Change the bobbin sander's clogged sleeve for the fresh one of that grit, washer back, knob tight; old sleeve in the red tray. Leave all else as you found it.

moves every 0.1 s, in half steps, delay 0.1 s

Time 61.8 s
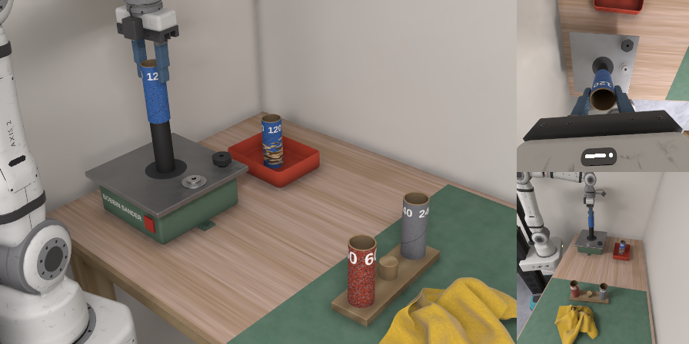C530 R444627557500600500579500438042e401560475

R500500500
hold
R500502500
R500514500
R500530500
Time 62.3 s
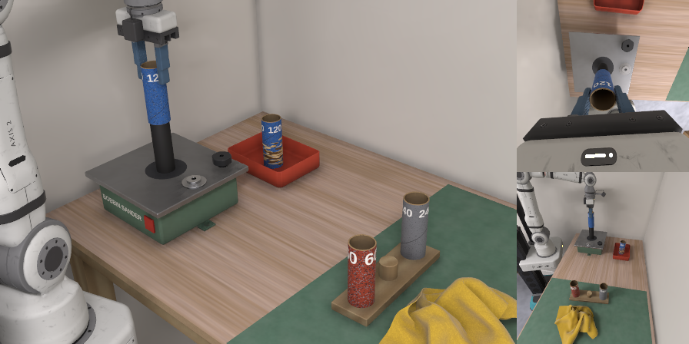C530 R444628557500600500579500438042e401560475

R500554500
R500572500
R500584500
R500582500
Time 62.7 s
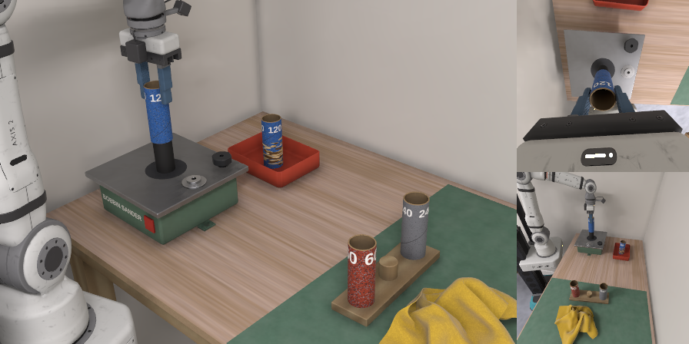C530 R444642557500600499579500438043e402561477

R498568501
R500552500
R500532500502500499500
R500520500
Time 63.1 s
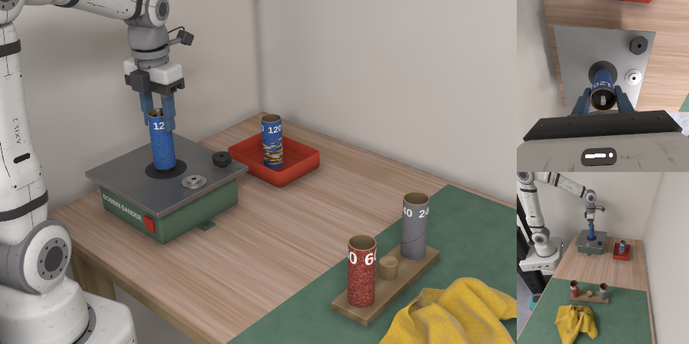C530 R444653556500600500579500438042e404561480

hold
R500504500500500500515
R500502500
hold
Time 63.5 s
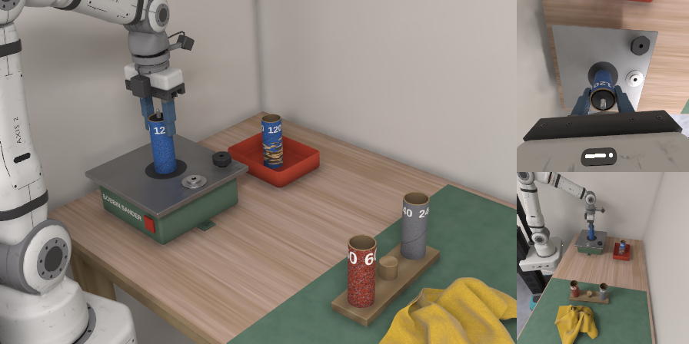C530 R444654556500600500579500438047e404561480

hold
hold
hold
R500482500500498500500
R500462500500496500500
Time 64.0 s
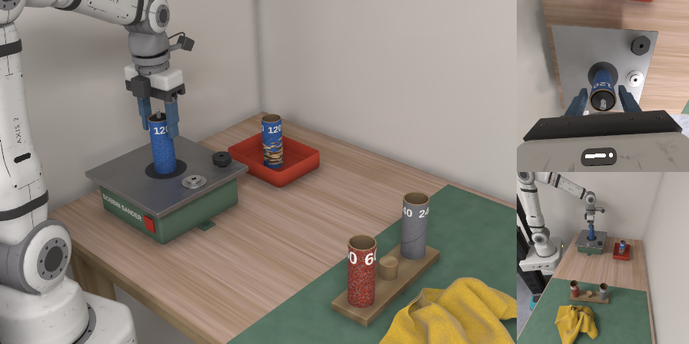C530 R444655557500600500579500438057e404561480

R500434500500492500500
R502420499500488500500
R510430491500474500500
R521454479500456500500
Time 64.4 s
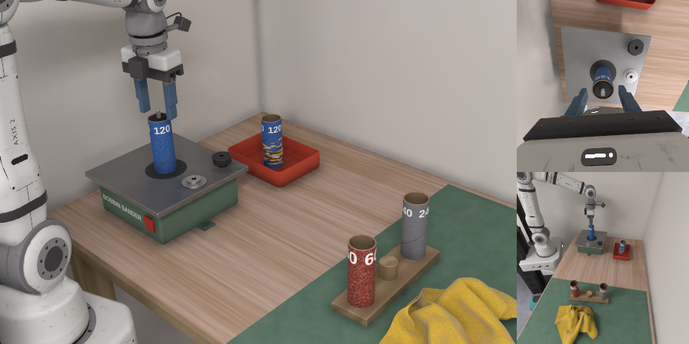C530 R445641556500600500583500444057e402560476

R537478462500428500500
R548494451500406500500
R552510443500392500500
R550524448500390500500
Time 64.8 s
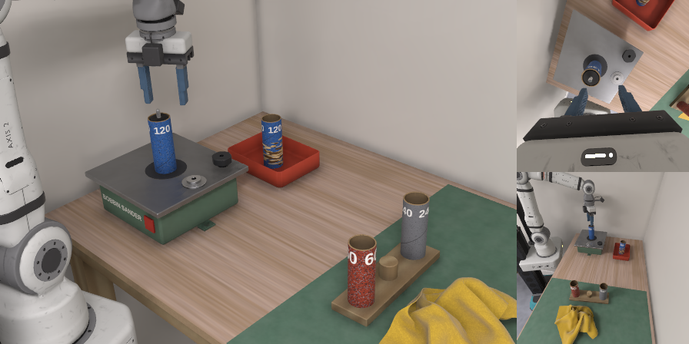C530 R451637550500600501599500485057e401560473

R538558460500398500500
R524590474500410500497
R511608488499432498496
R503606497499454498500
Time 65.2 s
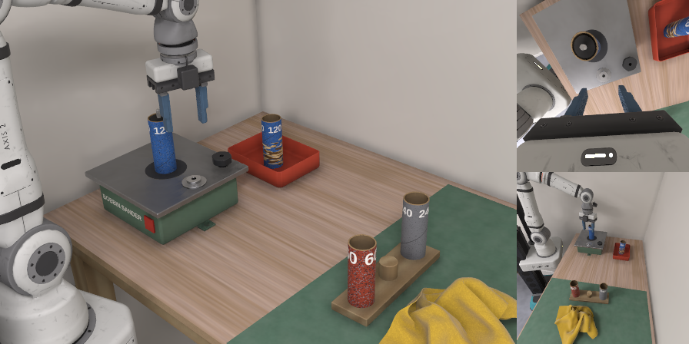C530 R459648541499600500585500553057e402560474

R499584498500476500497
R500556500500492500500
R500526500500500500497
hold
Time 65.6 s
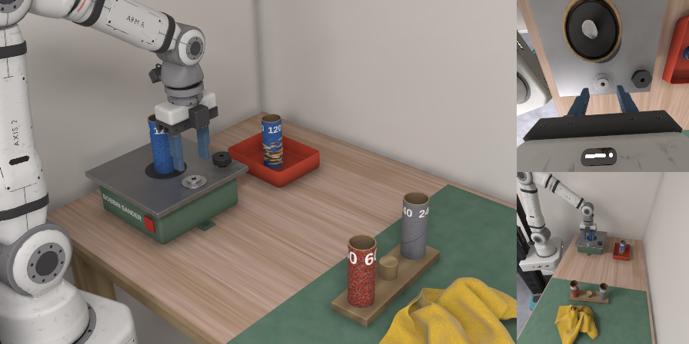C530 R460665541500600500571500570051e407561480

hold
hold
hold
hold
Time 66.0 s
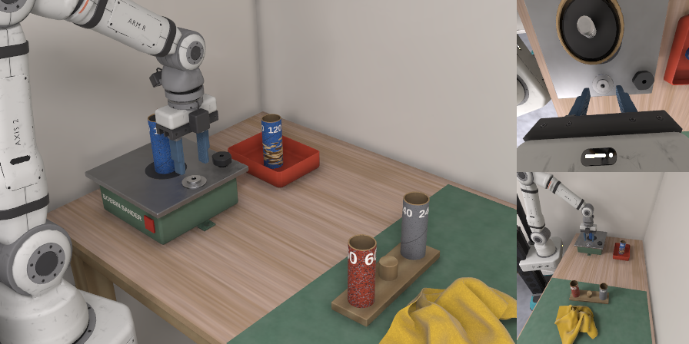C530 R460666541500600500571500570048e407561480

hold
R499508498499500498496
R499520498
R498528501500500500500
R500530500
R500526500
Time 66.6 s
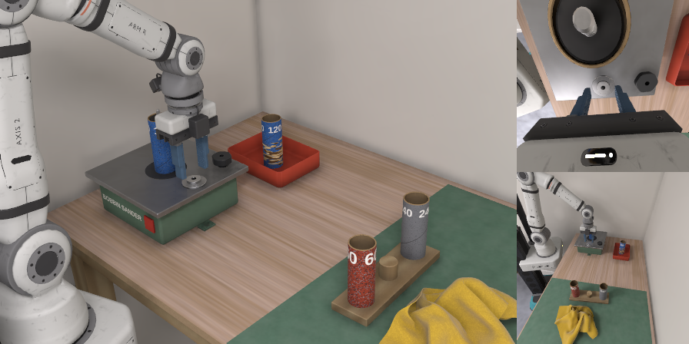C530 R459670541500600500571500570044e408561481

R500518500
R500508500
hold
hold
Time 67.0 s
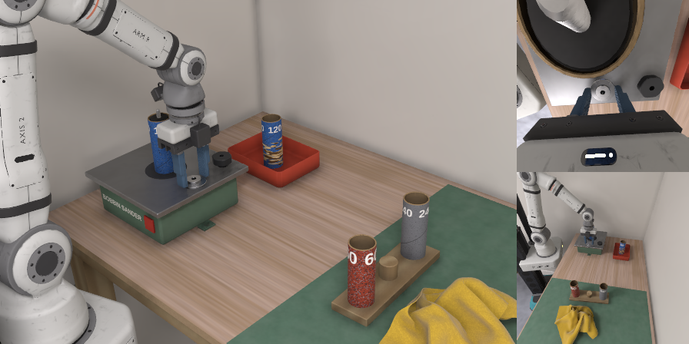C530 R459674541500600500571500570044e410562483

R500500500500500500472
hold
hold
hold
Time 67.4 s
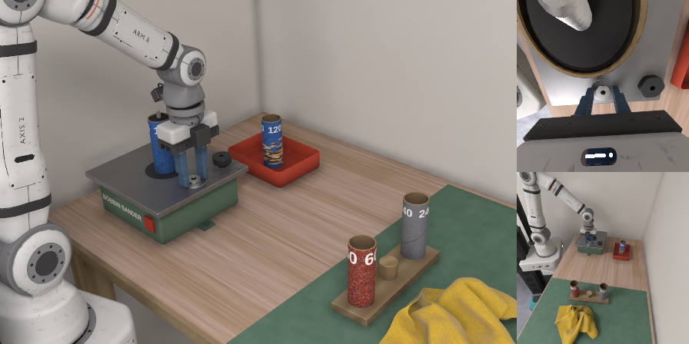C530 R459674541500600500571500570030e410562483

hold
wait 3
R500482500
R500460500
R500428500
